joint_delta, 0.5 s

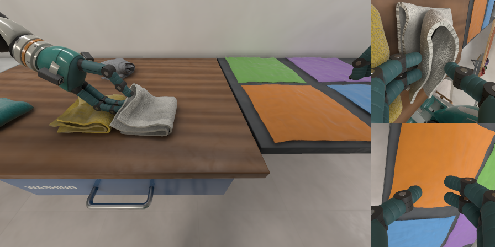R joints 82 99 -87 137 63 -54 48, 394 -319 931, 42 4 -91, 85 33 40, 27, tips 0 -22 145, 12 22 147, -12 21 147. L joints 43 57 -42 89 -60 64 -79, 444 145 861, -7 -83 -56, -6 -56 83, 27, tips 0 23 146, 12 -22 147, -12 -22 147. Torso joints 478. Base. Head 0 45. Camera 189 0 1034, 71 0 -71, 0 -100 0

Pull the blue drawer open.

R500500500500500500500499t500500500i500500500m500500500 L503509500501498506504501t500500500i500500500m500500500 B500500500
